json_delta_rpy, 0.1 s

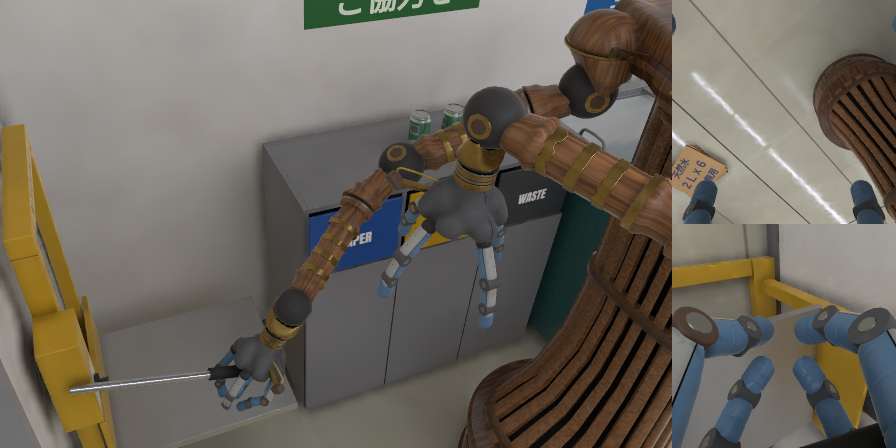R 965 -174 717, 54 3 -84, 59 -72 36, 30, tips 0 -25 179, 25 0 179, 0 25 178, -25 0 179. L 659 116 1270, 8 -7 -99, 10 -99 8, 195, tips 0 110 179, 110 0 179, 0 -110 179, -110 0 179. Camera 1124 732 1951, -32 -72 -62, -92 39 3

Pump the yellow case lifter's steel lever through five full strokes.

{"right": {"position": {"x": 0.6, "y": 0.1, "z": -1.9}, "grip": 0.16}, "left": {"position": {"x": -0.3, "y": -0.3, "z": 0.1}}}
